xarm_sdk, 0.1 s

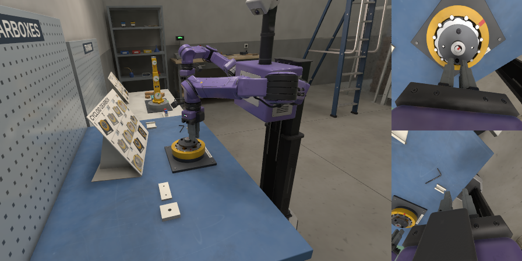R 381 -260 202, 0 0 -100, -71 -71 0, 26. L 475 164 110, 0 0 -100, -81 -58 0, 17. Base. Camera 702 979 514, -25 -88 -41, -96 29 -3
right.set_servo_cartesian([380.6, -259.9, 201.9, 179.9, -0.1, -44.8])
right.set_gripper_position(232)
left.set_servo_cartesian([474.9, 164.0, 109.7, -179.9, -0.2, -54.2])
left.set_gripper_position(150)
base.move(0.0, 0.0, 0.0)

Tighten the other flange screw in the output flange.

right.set_servo_cartesian([380.1, -260.1, 202.0, 179.9, -0.1, -44.8])
left.set_servo_cartesian([459.5, 202.8, 137.5, -179.9, -0.1, -54.2])
